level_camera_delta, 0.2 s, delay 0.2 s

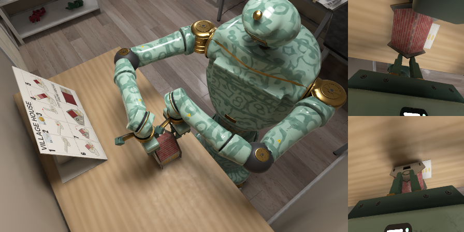R -97 816 352, 3 100 1, -54 1 84, 20. L 4 817 418, -3 100 -2, -54 0 84, 20. Base. Camera 931, 0 85 52, 100 0 0

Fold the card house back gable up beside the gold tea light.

R508500505500500500500 L492500496500500500499 B500500500
